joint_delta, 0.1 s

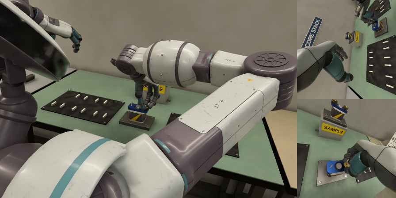R joints 147 35 -105 115 70 -92 108, 728 -71 956, 0 0 -100, 88 -47 0, 14, tips 14 42 152, 35 74 154, 9 78 154. L joints 151 73 -85 125 78 -65 0, 686 299 1144, 50 27 -82, -65 74 -15, 68, tips 22 -14 154, 30 -102 155, 6 -102 155. Torso joints 288. Base. Camera -98 -341 1412, 86 27 -44, 34 -94 9

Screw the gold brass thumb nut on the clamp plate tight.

R501464497470542426614487t514524492i497490496m499485494 L500500500500500500500501t500500500i500500500m500499500 B500500500
